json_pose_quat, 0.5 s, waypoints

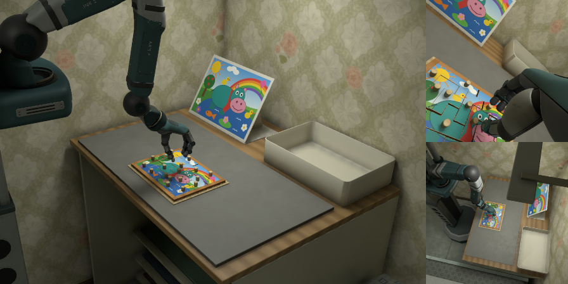R 466 -18 97, 8 -1 -100, 99 -8 8, 27, tips 15 26 124, 21 68 125, 4 68 125. Camera -152 -1271 850, 46 77 -45, 86 -50 2
{"arm": {"position": [0.466, -0.018, 0.097], "rotation": [0.029, 0.735, 0.677, 0.027], "gripper": 0.027, "thumb": [0.015, 0.026, 0.124], "index": [0.021, 0.068, 0.125], "middle": [0.004, 0.068, 0.125]}}

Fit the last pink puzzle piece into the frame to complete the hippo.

{"arm": {"position": [0.426, -0.040, 0.195], "rotation": [-0.050, 0.756, 0.651, -0.042], "thumb": [0.015, 0.025, 0.124]}}
